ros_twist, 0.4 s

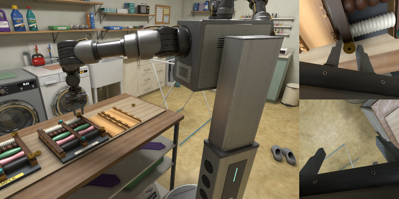R 339 -187 453, 0 0 -100, 0 100 0, 110. L 426 628 78, 0 0 -100, 5 100 0, 31. Base. Camera -610 589 582, 85 -34 -40, -36 -93 1

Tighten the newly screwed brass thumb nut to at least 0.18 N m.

right_twist: {linear: {x: 0.000, y: 0.000, z: 0.000}, angular: {x: 0.00, y: 0.00, z: 0.00}}
right_gripper: {position: 0.110}
left_twist: {linear: {x: 0.000, y: 0.000, z: 0.000}, angular: {x: 0.00, y: 0.00, z: 0.16}}
left_gripper: {position: 0.010}
cmd_vel: {linear: {x: 0.000, y: 0.000}, angular: {z: 0.000}}
